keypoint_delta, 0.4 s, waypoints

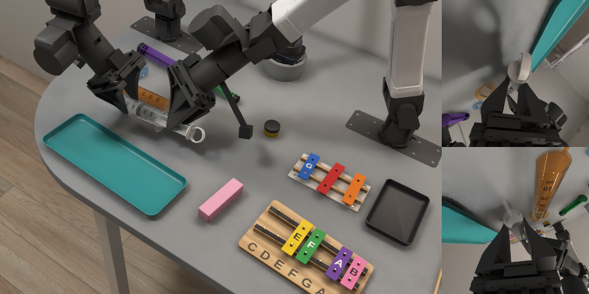R -142 649 710, 60 77 -20, 52 -19 83, 31. L -44 643 646, -73 67 -16, -46 -65 -60, 19. Camera 1486, 5 73 68, 100 -7 0

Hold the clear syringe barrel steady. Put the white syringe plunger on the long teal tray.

R503499509496494491488505475 L487480485530542530525518524
